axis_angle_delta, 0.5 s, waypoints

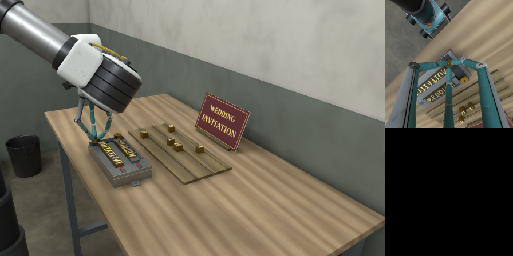R 342 -24 68, 0 0 -100, 95 32 0, 13, tips 0 -13 198, 13 5 198, -11 6 198. Base. Camera 78 -1002 529, 51 76 -40, 84 -54 3

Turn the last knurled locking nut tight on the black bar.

position: 0.0 0.0 -0.6; rotation: 0.00 -0.01 -1.00 74.4; gripper: 0.0; thumb: 0.0 1.6 -0.5; index: -2.1 -0.9 -0.8; middle: 2.0 -1.1 -0.9
base: 0.0 -0.1 0.0
